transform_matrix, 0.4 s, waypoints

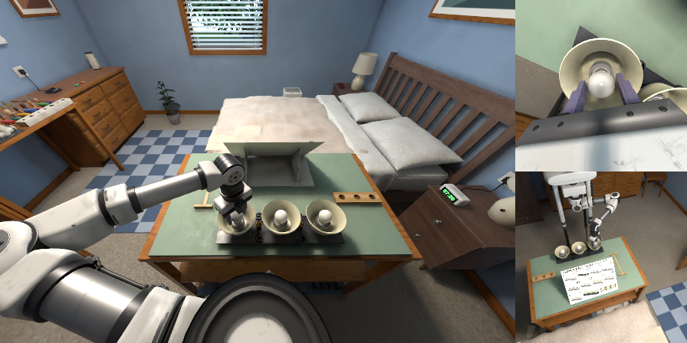R 565 73 130, 0 0 -100, 67 -74 0, 53. Base. Head 0 45. Camera 251 0 657, 71 0 -71, 0 -100 0
matrix: 0.740 0.673 -0.001 0.565 0.673 -0.740 -0.004 0.073 -0.003 0.002 -1.000 0.130; gripper: 0.053
base: 0.000 0.000 0.000
head: -0.001 0.784

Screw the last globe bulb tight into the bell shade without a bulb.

matrix: 0.740 0.672 -0.001 0.565 0.672 -0.740 -0.004 0.073 -0.003 0.002 -1.000 0.130; gripper: 0.039
